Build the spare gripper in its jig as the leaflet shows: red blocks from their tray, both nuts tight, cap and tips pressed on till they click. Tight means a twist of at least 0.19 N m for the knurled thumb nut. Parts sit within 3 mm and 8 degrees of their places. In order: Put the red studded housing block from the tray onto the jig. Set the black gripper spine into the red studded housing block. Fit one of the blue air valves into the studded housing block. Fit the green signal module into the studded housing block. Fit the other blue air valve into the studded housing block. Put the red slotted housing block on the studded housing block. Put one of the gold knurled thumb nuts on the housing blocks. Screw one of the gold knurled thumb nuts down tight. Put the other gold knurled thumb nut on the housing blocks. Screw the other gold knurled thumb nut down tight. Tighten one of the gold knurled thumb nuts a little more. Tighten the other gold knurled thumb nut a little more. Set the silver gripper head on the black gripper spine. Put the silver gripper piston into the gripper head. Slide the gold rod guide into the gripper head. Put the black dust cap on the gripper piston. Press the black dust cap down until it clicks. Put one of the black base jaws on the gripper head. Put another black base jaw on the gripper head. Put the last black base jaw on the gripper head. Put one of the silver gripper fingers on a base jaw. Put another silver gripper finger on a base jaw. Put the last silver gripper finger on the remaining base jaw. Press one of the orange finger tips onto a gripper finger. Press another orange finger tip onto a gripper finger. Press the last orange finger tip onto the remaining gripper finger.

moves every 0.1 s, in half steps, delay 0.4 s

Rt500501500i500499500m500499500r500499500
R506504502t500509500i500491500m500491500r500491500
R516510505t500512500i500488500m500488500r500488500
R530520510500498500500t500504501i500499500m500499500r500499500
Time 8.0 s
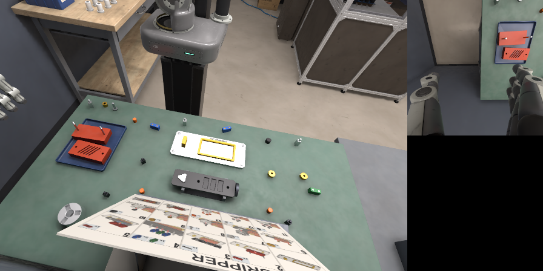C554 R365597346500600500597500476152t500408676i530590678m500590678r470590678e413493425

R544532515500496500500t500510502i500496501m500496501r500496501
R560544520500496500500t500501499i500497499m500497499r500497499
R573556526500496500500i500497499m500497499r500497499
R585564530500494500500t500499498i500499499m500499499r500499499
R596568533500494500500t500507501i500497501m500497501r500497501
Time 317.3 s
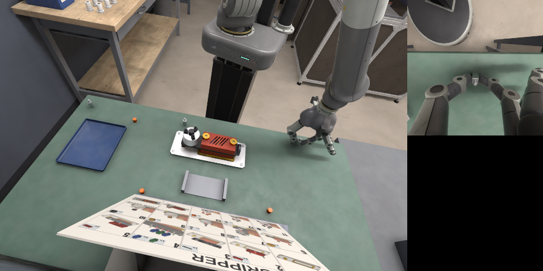C554 R613650363500600500598500478012t500481676i530621661m500516677r470621661e565495375

R500490500i500492506r500494504
R497482500i500492505r500496503
R487474500t500513495i500492505m500479491r500497502
R473468499i500492505m500480491r500495503
R452464497i500493504r500497502
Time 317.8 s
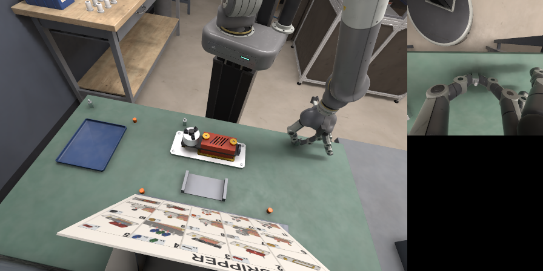C554 R613649363500600500598500478008t500484676i530615664m500515678r470612667e565495376

R435462496t500512495i500493504r500497502
R415462493501500498500i500493504r500496502
R398466493i500494503r500498501
R383472492i500494503r500498501
R379478491500500500500i500495503r500497501
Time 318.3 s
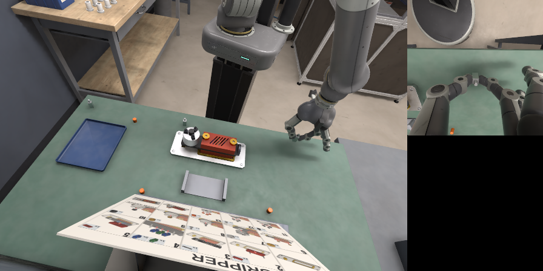C554 R603640363500600499598500479008t500484676i530604671m500515678r470607671e555487381

R379480491
R379480494501500498500i500497502r500497502e438474548
R378480493r500495502e459472554
R376478491500500500500e472474554
R376478491r500498501e475478549
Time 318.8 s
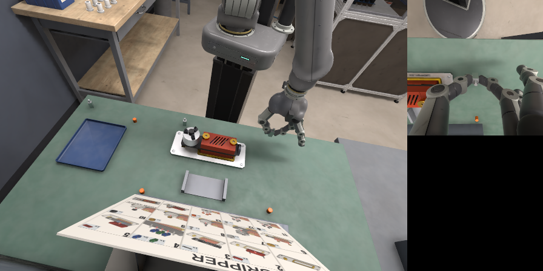C554 R569632361502600499598498479008t500484676i530596676m500515678r470601673e533478392

R374478490500498500500r500497501e475484543
R374478490e463490539
R374478490500500500500e453496535
R382480493500500500500
R392482493
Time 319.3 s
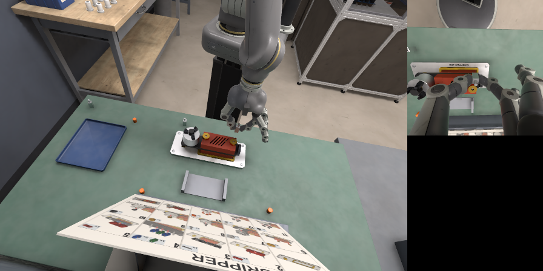C554 R538627359504600499598496479008t500484676i530594677m500515678r470597675e523471406

R411484495500498500500
R428486496
R448490496
R467494497
R486498499
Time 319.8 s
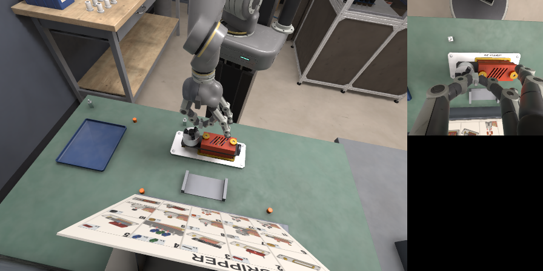C554 R507621357505600499598495480008t500484676i530594677m500515678r470594676e510471414

R496500499
hold
hold
hold
hold
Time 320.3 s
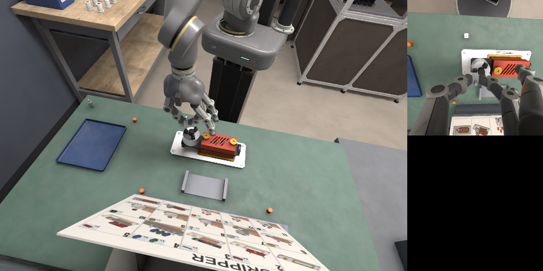C554 R499620357505600499598495480008t500484676i530594677m500515678r470594676e508472416

hold
R501500498
R501504498
R500510497499500502500
R501512496497500500500
R502510497
R501510498
R500510500
R500512500
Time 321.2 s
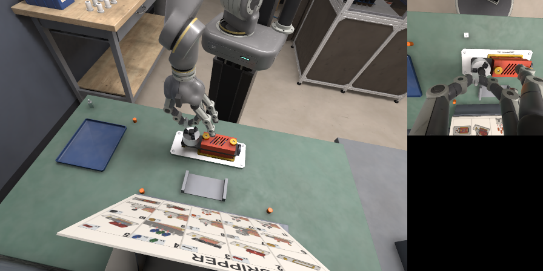C554 R499621356504600498598496480008t500484676i530594677m500515678r470594676e507473414

R500512500
R499510502
R499510502
R502510501
R501508498
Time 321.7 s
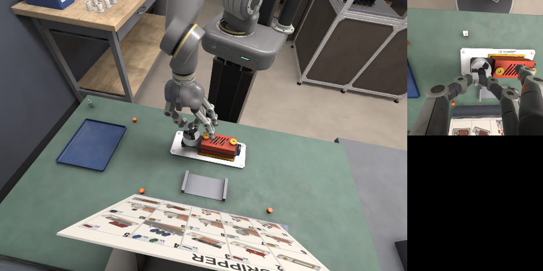C554 R499625356505600498598495480008t500484676i530594677m500515678r470594676e505474412

R500504500
hold
hold
R501502498t500509496m500483493
Rt500504499m500493498
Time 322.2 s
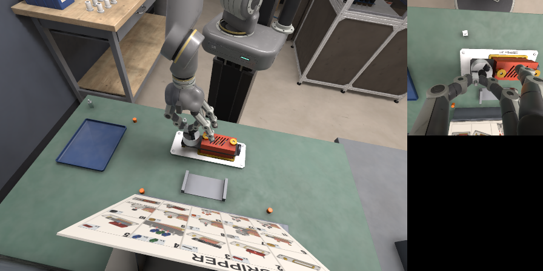C554 R499627356504600498598495480008t500484675i530594677m500515678r470594676e504475411

Rt500499500m500501500
R500500500t500498500m500502500
R500492500t500497500m500503500
R502482501t500496500m500504500
R501472506t500492500i500514493m500507500r500514493
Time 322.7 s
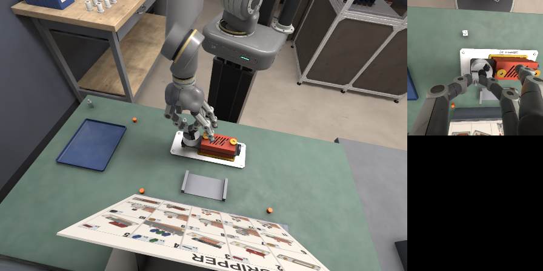C554 R499627356504600498598495480011t500483676i530594677m500517678r470594676e505475411

R499470512500498500500i500517491m500505500r500517491
R496478522502496501500t500495500i500517490r500517490
R496492535502496501500i500515489r500516489
R497514550500492503500i500514489r500514489
R493536565502490504500i500511491r500511492
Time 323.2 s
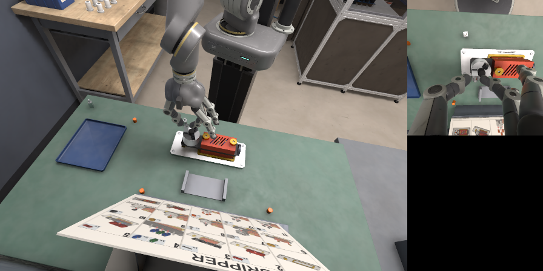C554 R499621357504600498598495481024t500476676i530605672m500523678r470604672e507472415

R492554567502492504500r500506495
R494564564502492504500
R496560555500492503500i500502499r500501499
R499548542500494503500
R499534527500496503500
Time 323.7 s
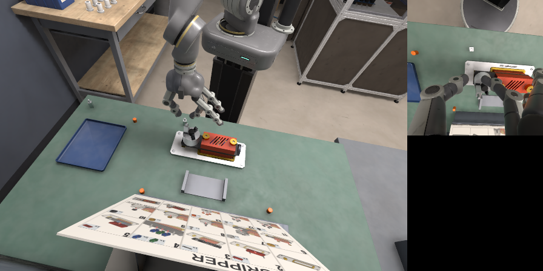C554 R498627371502600499599498488026t500474676i530623658m500524678r470624658e507471418

R499522514
hold
hold
hold
R500500500
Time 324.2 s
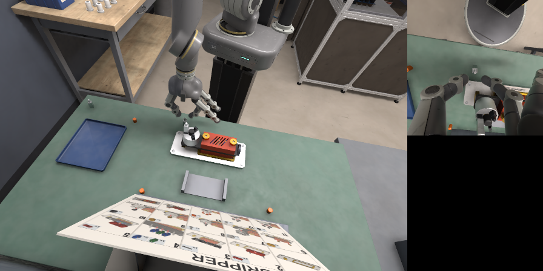C554 R497640381500600499600500493026t500474676i530625657m500524678r470625657e504476410

hold
hold
hold
R500506500501498498500
R500514500
R499524502502498501500
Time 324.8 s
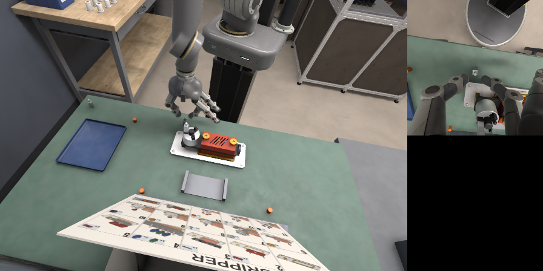C554 R497640382500600499600500493026t500474676i530625657m500524678r470625657e504476409

R500530503502498501500
R502532501500498500500
R500530500
R498522499
R500514500
R500508500
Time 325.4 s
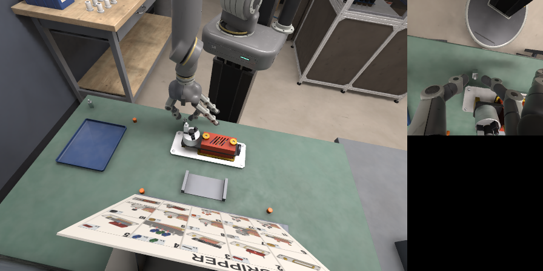C554 R497646382500600501600500494026t500474676i530625657m500524678r470625657e502481402

hold
hold
hold
Rt500508500m500492500
Rt500502499m500497499
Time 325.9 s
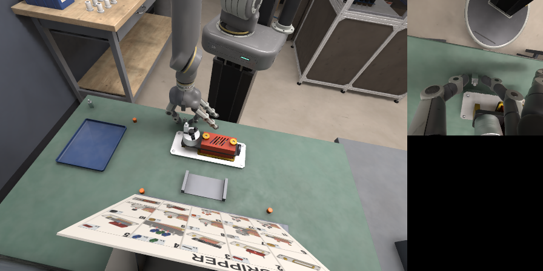C554 R497650382500600500600500495026t500474676i530625657m500524678r470625657e502484397

Rt500507498i500498502m500490497r500496503
Rt500505500i500499500m500495500r500501500
Rt500503501m500497501r500501499
Rt500499501i500501499m500502501
Rt500503498i500502498m500494497r500498502
Rt500509496i500499500m500485493r500494505
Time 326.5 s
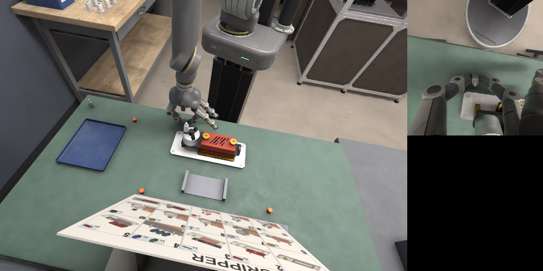C554 R497650382500600500600500495013t500480675i530624658m500516677r470622659e502484397

Rt500515494i500495504m500477490r500493506
Ri500493505r500492506
R500494500t500514495i500495504m500480492r500492506
R500484500i500497502r500492506
R502472497500498500500i500499500r500492505
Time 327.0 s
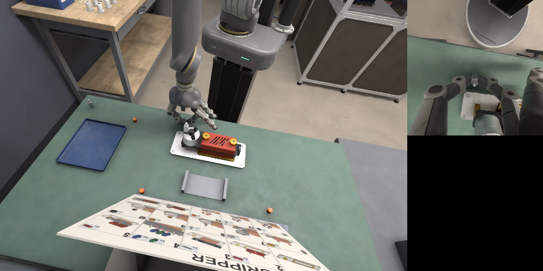C554 R497650382500600500600500495009t500481675i530616665m500513676r470620661e502484397

R505458486500494500500m500480491r500492505
R508440473501492498500i500501499r500492505
R509426462500488497500r500492505
R514414448500482497500r500492504
R520406435501478496500r500493503
